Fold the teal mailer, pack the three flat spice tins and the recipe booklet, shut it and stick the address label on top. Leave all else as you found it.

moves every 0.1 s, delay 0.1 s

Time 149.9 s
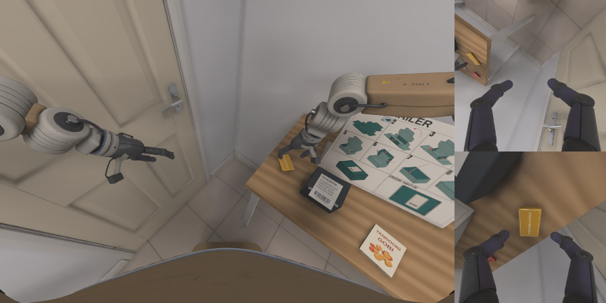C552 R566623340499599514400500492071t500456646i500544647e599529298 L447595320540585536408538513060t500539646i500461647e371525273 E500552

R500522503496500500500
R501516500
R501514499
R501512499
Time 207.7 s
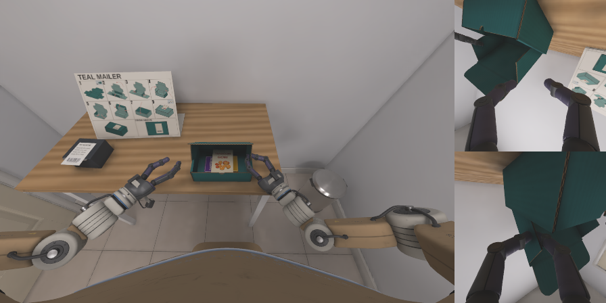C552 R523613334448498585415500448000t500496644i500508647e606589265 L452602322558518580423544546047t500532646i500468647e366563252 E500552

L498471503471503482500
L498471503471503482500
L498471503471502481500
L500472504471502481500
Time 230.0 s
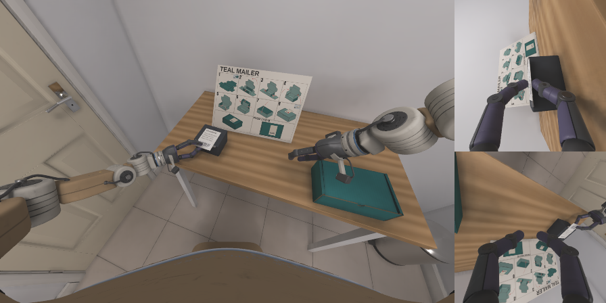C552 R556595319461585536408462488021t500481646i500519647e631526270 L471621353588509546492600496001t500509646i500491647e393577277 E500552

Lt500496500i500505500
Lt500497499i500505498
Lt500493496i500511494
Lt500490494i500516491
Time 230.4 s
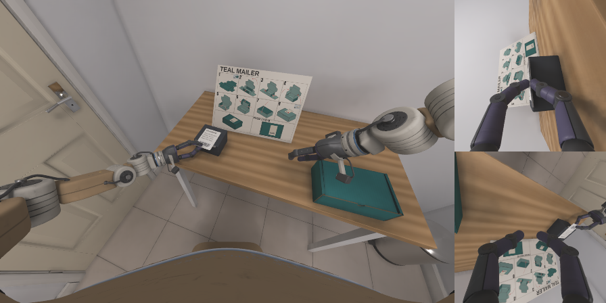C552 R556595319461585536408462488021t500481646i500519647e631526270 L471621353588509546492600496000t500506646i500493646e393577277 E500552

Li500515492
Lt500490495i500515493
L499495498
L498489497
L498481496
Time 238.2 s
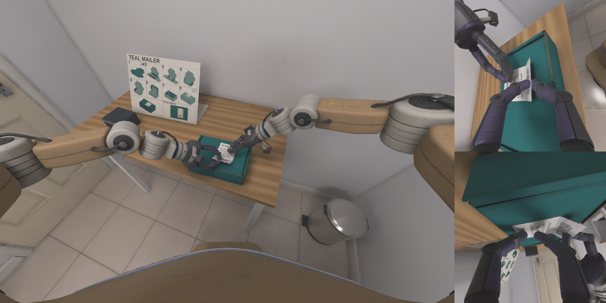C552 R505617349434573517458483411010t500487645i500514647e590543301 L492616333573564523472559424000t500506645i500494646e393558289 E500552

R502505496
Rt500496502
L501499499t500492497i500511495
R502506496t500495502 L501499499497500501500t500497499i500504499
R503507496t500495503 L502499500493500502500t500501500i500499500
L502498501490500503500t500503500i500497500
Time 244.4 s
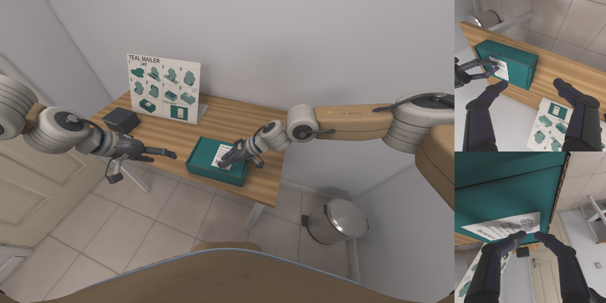C552 R496614331435574517458483411013t500485646i500514647e590541301 L448595319540585535408538513079t500548646i500453646e371530274 E500552

R496511481
R501518495
R503513502
R503503500t500499500
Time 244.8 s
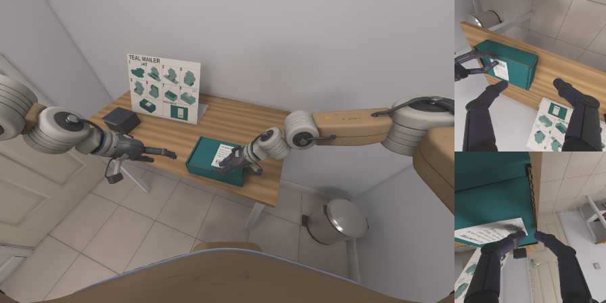C552 R494618326435574517458483411010t500487645i500514647e590545301 L448595319540585535408538513079t500548646i500453646e371530274 E500552

R501495499t500497502
R501487499t500496502
R500479500
R501478499t500499500
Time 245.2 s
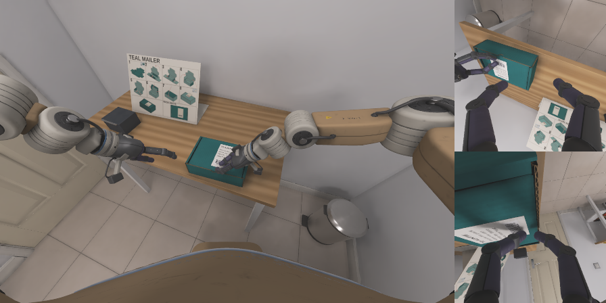C552 R494615326435574516458483411013t500484646i500514647e591542301 L448595319540585535408538513079t500548646i500453646e371530274 E500552

R501486499t500501500
Re499493501
R501498499
hold
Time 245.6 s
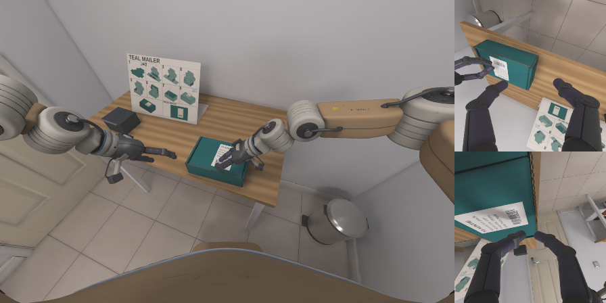C552 R494610326435574516458483411012t500485646i500514647e590539301 L448595319540585535408538513079t500548646i500453646e371530274 E500552

hold
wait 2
R502499499 L502498498
hold
hold
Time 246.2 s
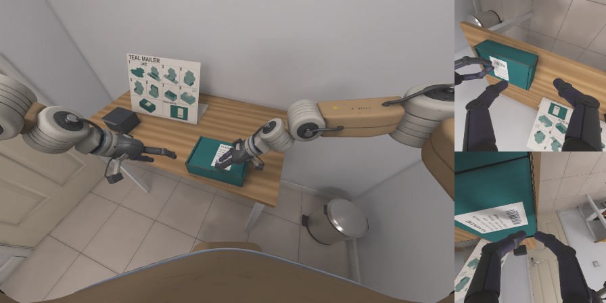C552 R494610326435574516458483411012t500485646i500514647e591539301 L448595319540585535408538513079t500548646i500453646e371530274 E500552

hold
R516495497498506500500t500489500i500512500
R531491495495513500500t500477500i500523500 L501499499
R541488493493517500500t500469499i500531500
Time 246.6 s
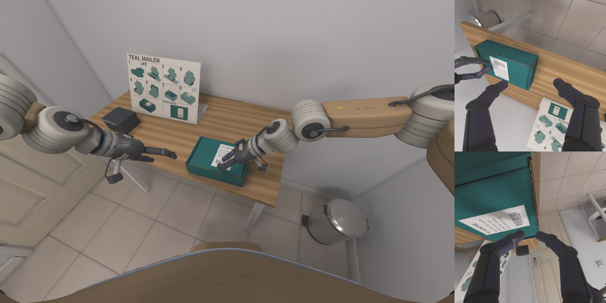C552 R501608326437575520450480416034t500474647i500524647e597538299 L448595319540585535408538513079t500548646i500453646e371530274 E500552

R543488492492518500500t500478499
R545487493492519500500
R545487493492519500500
R545488493492519500500e530485481
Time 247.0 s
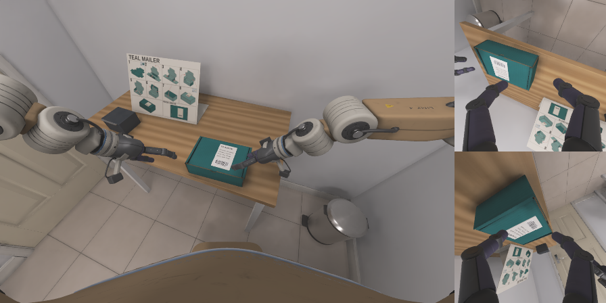C552 R519604323443577528429471435078t500452646i500547647e611534292 L448595319540585535408538513079t500548646i500453646e371530274 E500552

R545487493492519500500
R544487493492518500500
R544487494492519499500
R545488494492519499500
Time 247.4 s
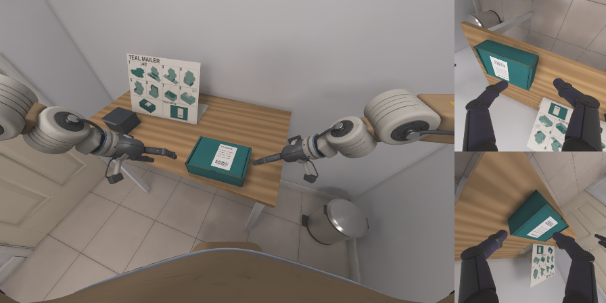C552 R538599321452581534415465461079t500452646i500547647e623529282 L448595319540585535408538513079t500548646i500453646e371530274 E500552

R543488494492518500500
R537489494493516500500
R528492495495512499500
R516495497497507499500
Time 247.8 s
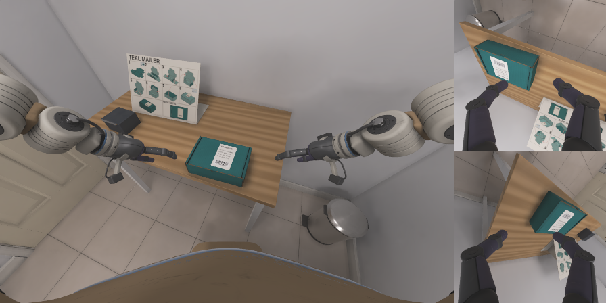C552 R554595319460584536409462485079t500452646i500547647e631526271 L448595319540585535408538513079t500548646i500453646e371530274 E500552

hold
hold
hold
hold
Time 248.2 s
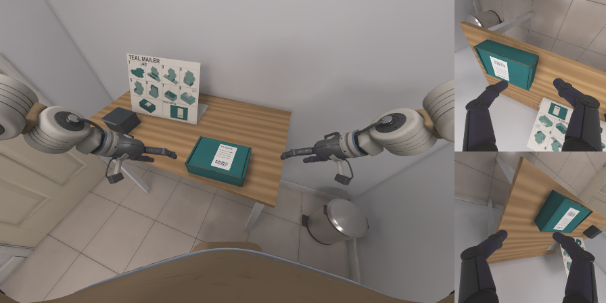C552 R555595319461585536408463488079t500452646i500547647e631526271 L448595319540585535408538513079t500548646i500453646e371530274 E500552

hold
hold
R499498499
hold
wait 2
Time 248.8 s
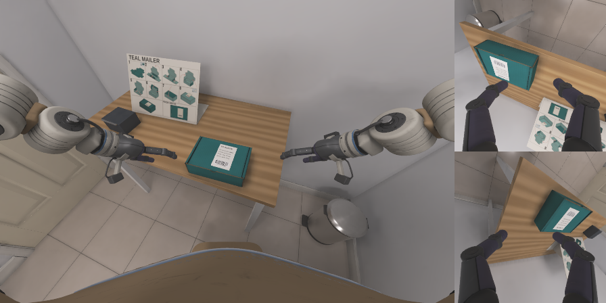C552 R555595319461585536408463488079t500452646i500547647e631526271 L448595319540585535408538513079t500548646i500453646e371530274 E500552

hold
hold
hold
hold
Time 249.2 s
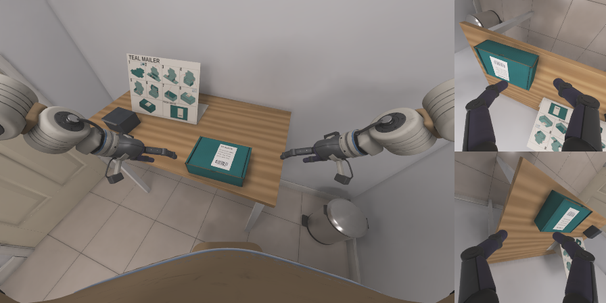C552 R555595319461585536408463488079t500452646i500547647e631526271 L448595319540585535408538513079t500548646i500453646e371530274 E500552

hold
hold
hold
hold
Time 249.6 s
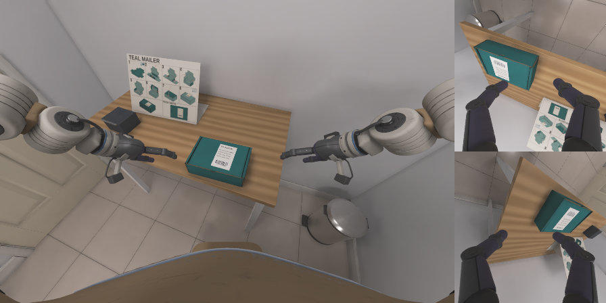C552 R555595319461585536408463488079t500452646i500547647e631526271 L448595319540585535408538513079t500548646i500453646e371530274 E500552

done
